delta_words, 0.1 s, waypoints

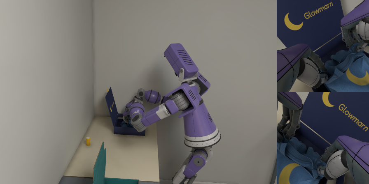R -32 892 1977, 10 100 0, -100 10 -3, 0, tips 17 42 122, 21 56 125, 5 57 125, -13 53 121. L -38 892 1854, 18 96 23, 94 -10 -33, 0, tips 16 -43 122, 21 -57 125, 4 -57 124, -12 -54 122. Base. Camera 1008, 1 32 95, 100 -4 0

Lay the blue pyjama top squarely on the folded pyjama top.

R left 14 down 9 away 1 tipleft 1t500507497i500494498m500497499r500500500 L left 14 down 9 away 1 ccw 2 tipright 1t501495497i500506498m500502499r500500500 B500499500
